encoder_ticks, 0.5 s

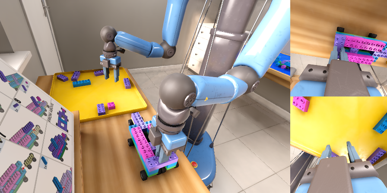R joints 27 -4 115 1 -111 -48, 367 -359 79, 1 1 -100, 36 -93 -1, 52. L joints -10 18 89 0 -107 -13, 534 133 87, 0 0 -100, -39 -92 0, 12. Torso joints 664. Base. Camera 773 261 472, -61 -55 -57, -70 71 7
2356,2001,3357,2058,787,1507,52,1932,2251,3058,2048,836,1903,12,664,0,0,2048

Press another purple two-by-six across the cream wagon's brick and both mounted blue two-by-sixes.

2567,2072,3266,2052,806,1519,52,1932,2249,3053,2048,843,1903,12,664,0,0,2048
